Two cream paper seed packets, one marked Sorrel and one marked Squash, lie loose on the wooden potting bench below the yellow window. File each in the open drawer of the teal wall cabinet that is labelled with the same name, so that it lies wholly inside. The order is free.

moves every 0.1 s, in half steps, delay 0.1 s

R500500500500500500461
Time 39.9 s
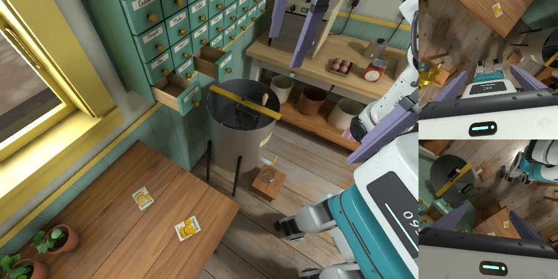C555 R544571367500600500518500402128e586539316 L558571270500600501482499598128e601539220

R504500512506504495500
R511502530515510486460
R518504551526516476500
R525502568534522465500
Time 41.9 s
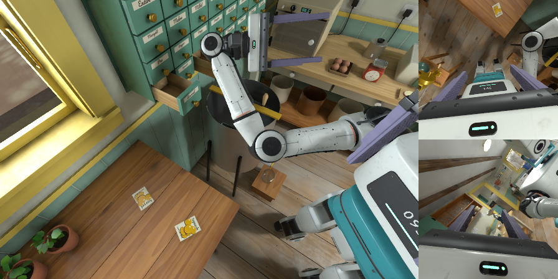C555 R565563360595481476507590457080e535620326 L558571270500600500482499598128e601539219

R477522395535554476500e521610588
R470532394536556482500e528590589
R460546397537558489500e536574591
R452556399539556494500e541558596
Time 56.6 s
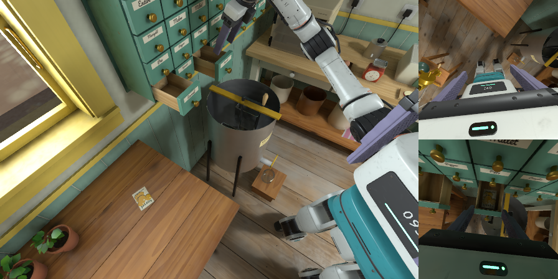C555 R510598420469593520556500583081e586587404 L558571270500600500482500598128e601539220

R530512394499498498500e533492508
R518536387498496501509
R501550384497494504500e492526506
R484556385498494505500e476528501
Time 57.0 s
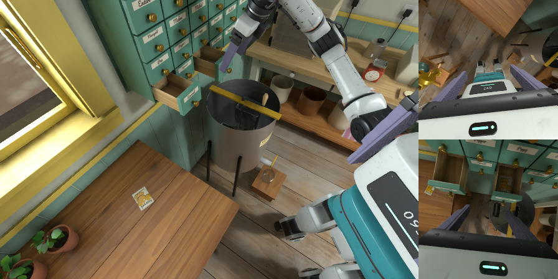C555 R514604395468593520554501584107e589589406 L558571270500600500482500598128e601539220

R467560392499492507500e471520496
R453560396500490509500
R448560399498490510500
R448562399499488512500
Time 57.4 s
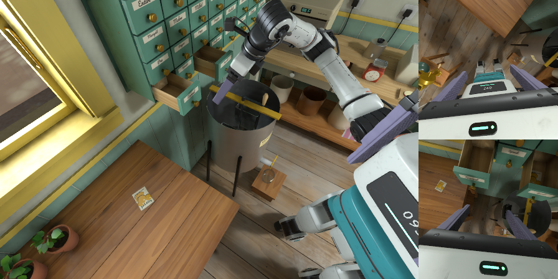C555 R506616373461590519549503587107e583589404 L558571270500600500482500598128e601539220

R448562399499488512500
R445562398499490512500
R442564399501490511500
R438564406502488513500e446476458
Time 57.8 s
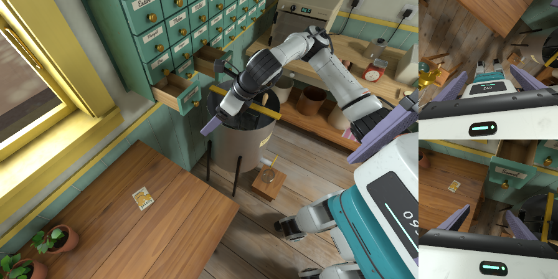C555 R494630351453587517542505591107e572584396 L558571270500600500482500598128e601539220

R432566411500486513500
R426566418501486515500
R419570426503488516500
R412570434503486516500
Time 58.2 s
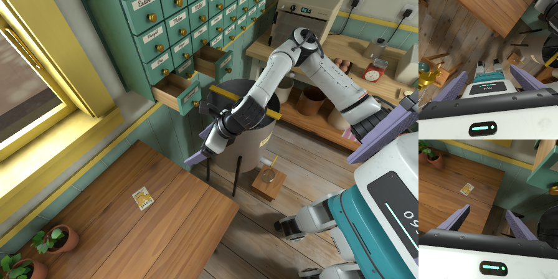C555 R478644333443581515534506594107e559582384 L558571270499600500482500598128e601539220

R406570444503486516500e443520443
R400570456503486516500e448526443
R396570466504486518500e451538446
R396570473505486520500e454548447
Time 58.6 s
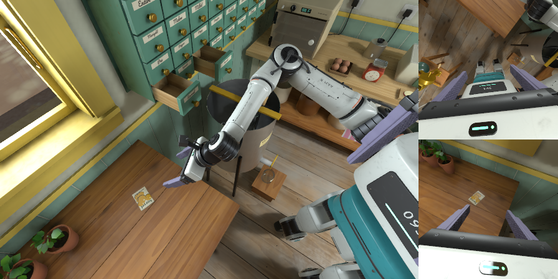C555 R457659323434574513524505597107e546588371 L558571270499600500482499598128e601539220

R395568476507486519500e457554443
R394570479506486517500e458564438
R397574482506486517500e464572435
R405580484506488517500e470580430
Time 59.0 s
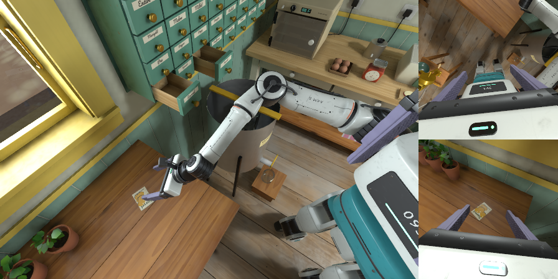C555 R433674319424565510514502599107e537601357 L558571270499600500482500598128e601539220

R426586490505490515500
R445586493504492512500
R465572497502494508500
R479554499503496505500
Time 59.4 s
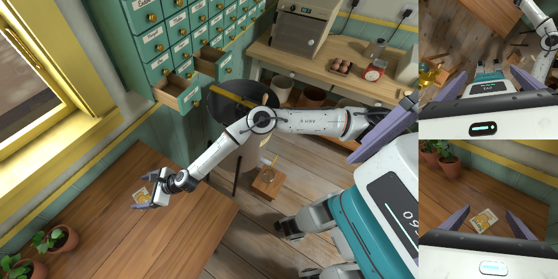C555 R421692317419558507509500600107e534618344 L558571270500600500482499598128e601539220

R491530500
hold
hold
hold
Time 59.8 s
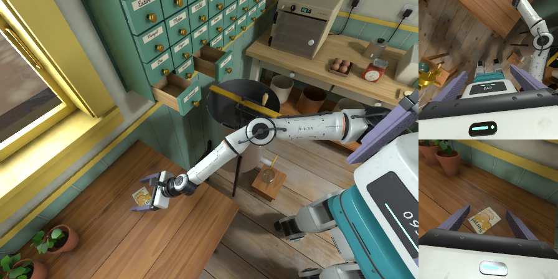C555 R419695317418557507508500600107e535622341 L558571270500600500482499598128e601539220

hold
hold
R499502503
hold
hold
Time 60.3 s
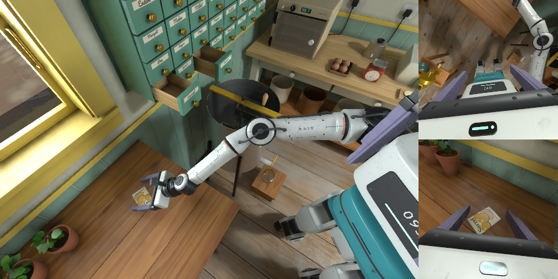C555 R419695317418557507508500600107e535622341 L558571270500600500482499598128e601539220

hold
R505508497
R508514498497498499500
R504514500
R501508502500500500497
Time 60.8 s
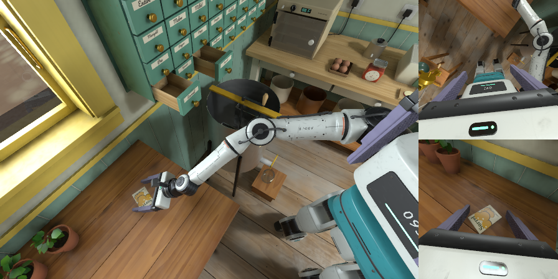C555 R420697317418557506508500600107e535623342 L558571270500600500482499598128e601539220

R508504503500502500497
R516500510500504500500
R524500513500506500495
R530500516500508500490e502480526
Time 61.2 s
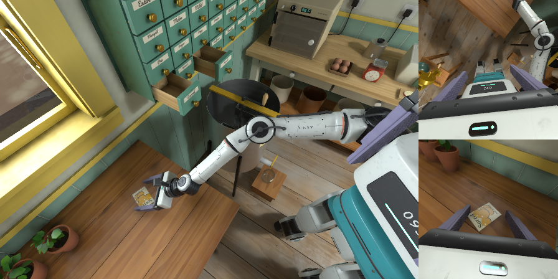C555 R423698318418557507509501600100e535622346 L558571270500600500482499598128e601539220

R532502520502508499500
R529504523502508499495
R526504525500508500500
R521500525500508500497
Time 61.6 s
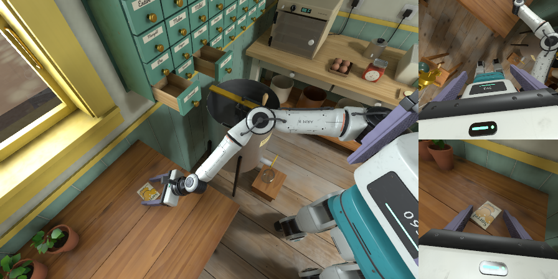C555 R429698323419557513516501599090e536619352 L558571270500600500482499598128e601539220

R515500522501506497500
R510500515502504499500
R504500509500502500500
hold
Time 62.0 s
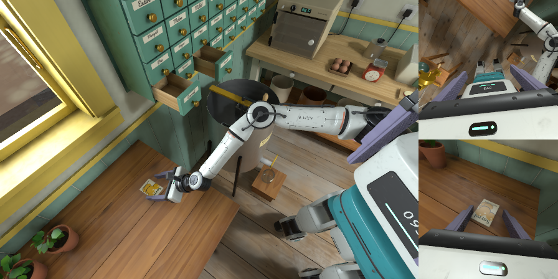C555 R433698327420557516520500598087e537618354 L558571270500600501482499598128e601539220

hold
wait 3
R499498498
hold
hold
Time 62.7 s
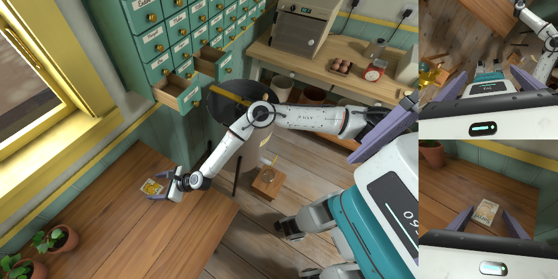C555 R432698327420557516520500598087e537618354 L558571270500600500482499598128e601539220

hold
R503498496500508500500
R507498492499516498500
R513500487501524497500
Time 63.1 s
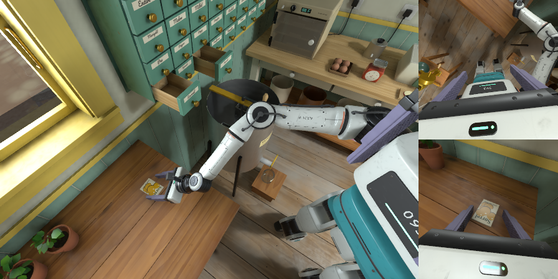C555 R433698326421558520525501597087e536618352 L558571270500600500482500598128e601539220

R515500486502528499494
R515500486500528500500
R514502488500526500500
R509504491501520502500
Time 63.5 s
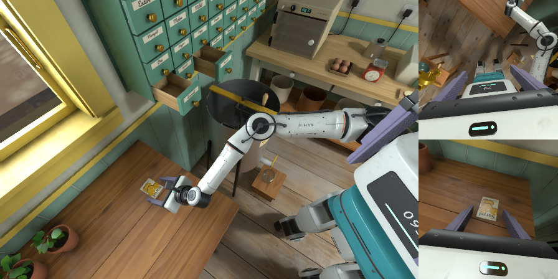C555 R436698323427558536545500589085e535621341 L558571270500600500482500598128e601539220

R503504496501512502500
hold
hold
R500500500500500500500
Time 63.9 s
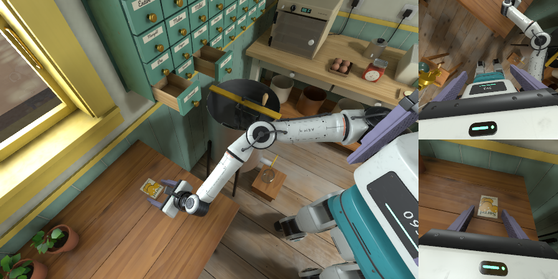C555 R437698323429558541550500587081e535623338 L558571270500600500482499598128e601539220

hold
hold
hold
R500500500500500500475
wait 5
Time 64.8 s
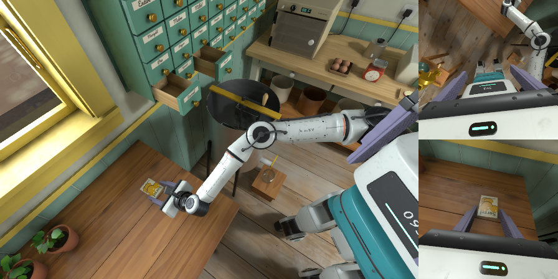C555 R437698323429558541550500587060e535623338 L558571270500600500482499598128e601539220

hold
R500502500500500500494
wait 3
R502480499
R502456499e495462513
R504428504
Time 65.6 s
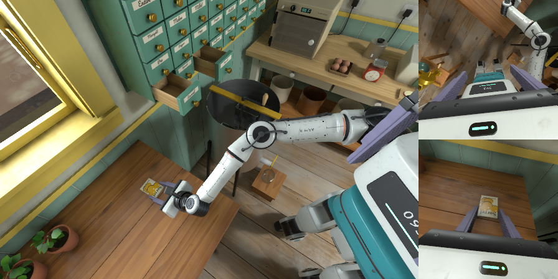C555 R437695322429557540549500587059e534619339 L558571270500600500482499598128e601539220

R511410508
R518398509
R524390513499502498500
R528386515
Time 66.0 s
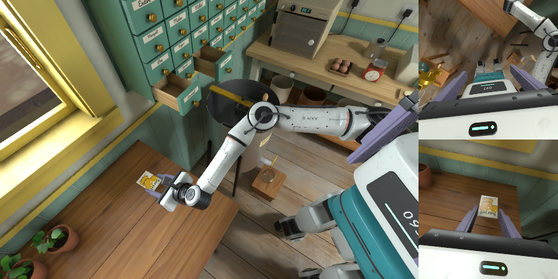C555 R440675324429558540549500587059e535605349 L558571270500600501482499598128e601539220

R528384515499502498500e519428539
R527386514
R529386513500500496500
R529386513
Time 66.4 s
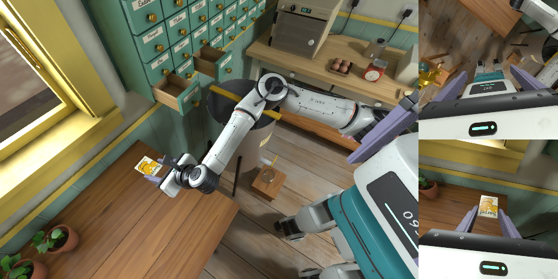C555 R446650327430559540550500587059e540590358 L558571270500600501482499598128e601540220

R528386515499502498500
R528386515499502498500
R528386515e529448517
R531390523497502495500e531450518
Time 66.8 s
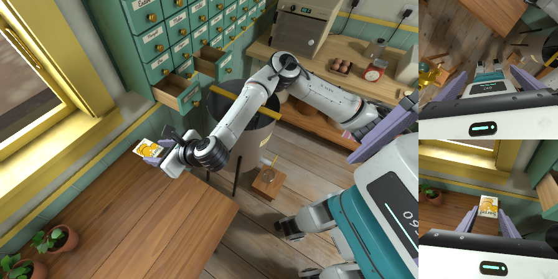C555 R453625330431560540550500587059e546579363 L558571270500600500482499598128e601539220

R536396533494502492500e534458523
R542408549491502487500
R546420562489502483500
R553436576487504478500
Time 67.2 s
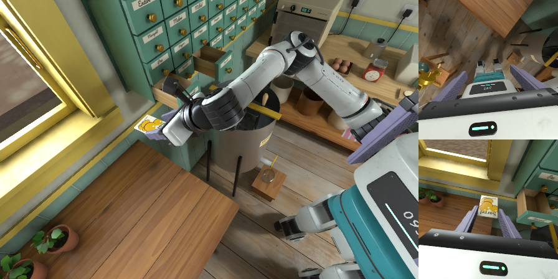C555 R461603339436568537551501586059e554572370 L558571270500600501482499598128e601539220

R556450586483506475500
R556460591481506471500
R553470594483504470500
R543490592483504470500
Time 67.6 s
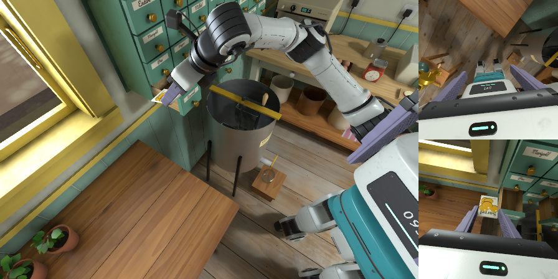C555 R473592358452583529553502585059e561570378 L558571270500600501482499598128e601539220

R530508583484506472500
R517516565489506478500
R509516545493504486500
R504510522496502493500
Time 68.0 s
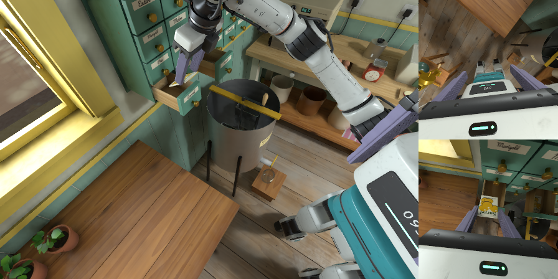C555 R479593375470593520556501583059e560571378 L558571270500600500482499598128e601539220

hold
hold
hold
R490518507504500503500
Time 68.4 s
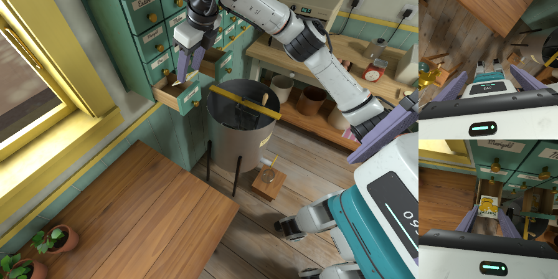C555 R480594376472594519557500582059e560572378 L558571270500600500482499598128e601539220

R481536516507500505500
R476546519506500508500
R475548517504500509500
R477550516504500509500
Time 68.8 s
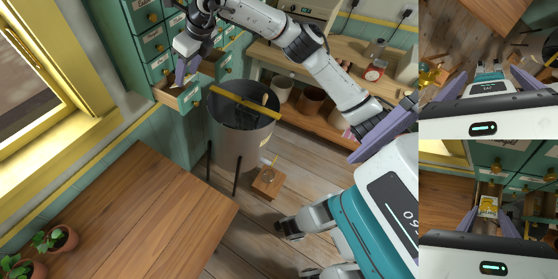C555 R475602379467592523557499582059e561577383 L558571270500600500482499598128e601539220

R477548516506500508500
R480540514505500506500
R486530512504500507500e510510515
R488524508503498505500
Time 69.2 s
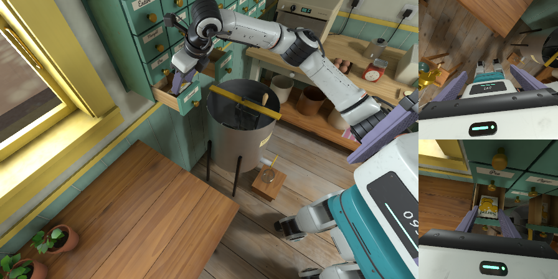C555 R471612383463589527557499582059e562581387 L558571270500600500482499598128e601539220

R490522507502498504500
R490524507502500504500
R490522507503500505500
R493512504
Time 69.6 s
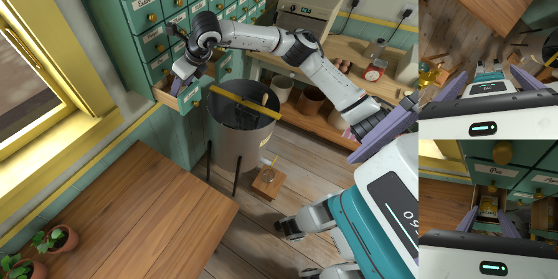C555 R468617384459587528556500583059e563584389 L558571270500600500482499598128e601539220

hold
hold
R500498500500500500510
R500498500500500500506
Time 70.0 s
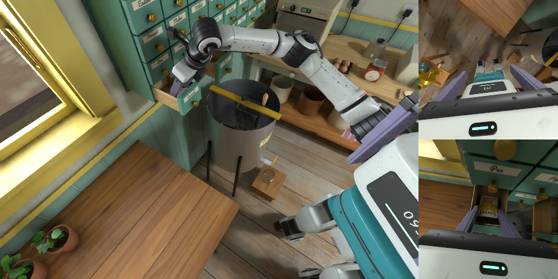C555 R468618385458586528556500583059e563584389 L558571270500600500482499598128e601539220

hold
R500500500
R500500500500502500497
hold
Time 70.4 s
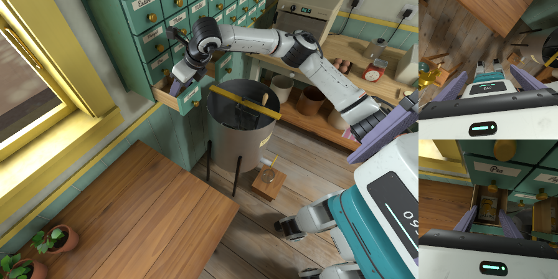C555 R468618385458586529557500582063e563584389 L558571270500600500482499598128e601539220

hold
hold
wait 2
R509484496498498496503
R517466489496498493500
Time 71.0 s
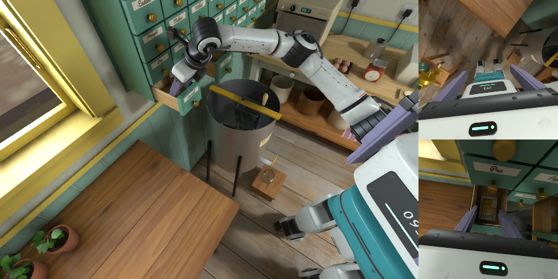C555 R468617384459587528556500583063e563583389 L558571270500600500482500598128e601539220

R523454484494500492500
R527450482493500490500
R529444481493500490500
R533438477492500488503
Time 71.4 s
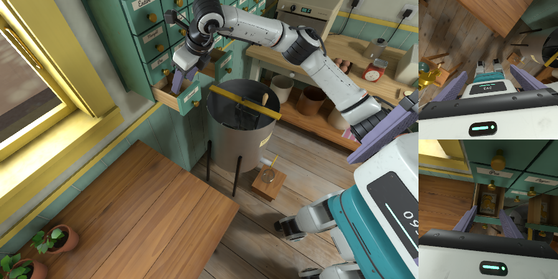C555 R474605380465591523556500583066e562578385 L558571270500600500482500598128e601539220

R545430469494500487500
R558430460495500489507
R566442454e529460495
R566460457499500498504e543460506
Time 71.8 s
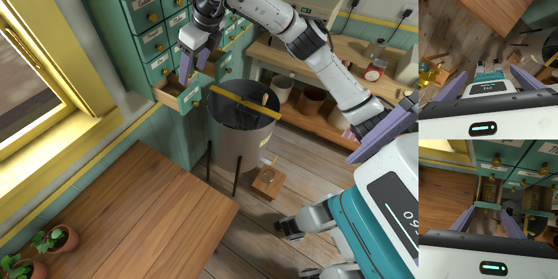C555 R486591372471594520556500583076e564569381 L558571270500600500482499598128e601539220

R554476465e535472507
R539484474
R519494488
hold
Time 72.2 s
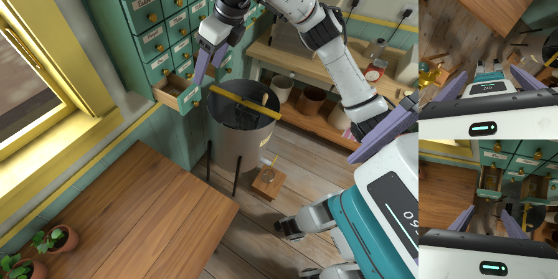C555 R495587366471594520556500583080e569565382 L558571270500600500482499598128e601539220

R500502500
hold
hold
hold
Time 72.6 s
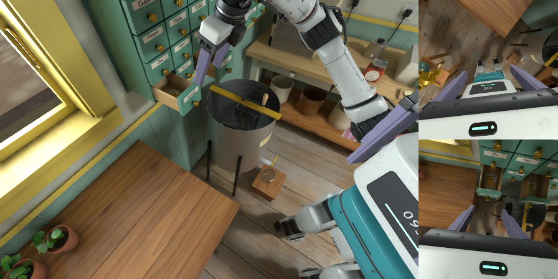C555 R495587366472594519556500583080e569566382 L558571270500600500482499598128e601539220

R500500500
hold
hold
hold
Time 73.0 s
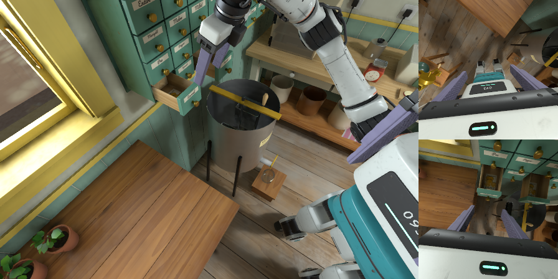C555 R495587366472594519556500583080e569566382 L558571270500600500482499598128e601539220

hold
hold
hold
hold
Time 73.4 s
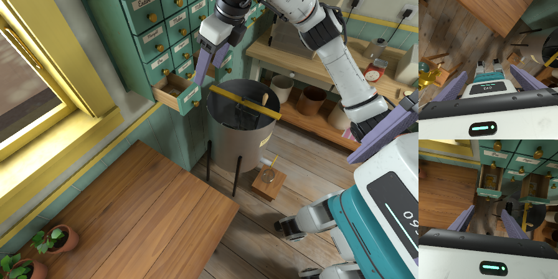C555 R495587366472594519556500583080e569566382 L558571270500600500482499598128e601539220

done
